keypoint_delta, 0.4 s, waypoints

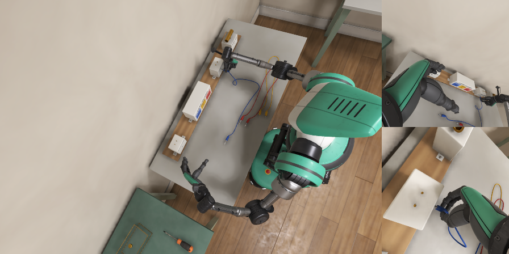R -19 1343 814, -24 91 -35, 49 42 76, 7, tips 15 39 122, 23 62 124, 5 60 123, -10 43 56, -22 42 51. L -190 1042 152, 22 36 91, 96 -25 -14, 96, tips 15 12 123, 21 -106 124, 4 -106 125, -13 -107 122, -28 -104 102. Base. Camera 1402, -19 94 29, 98 20 0

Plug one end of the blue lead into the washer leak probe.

R489500502503502506495496495t505526487i498484495m500488495r500500500l501499500 L500500500 B500500500
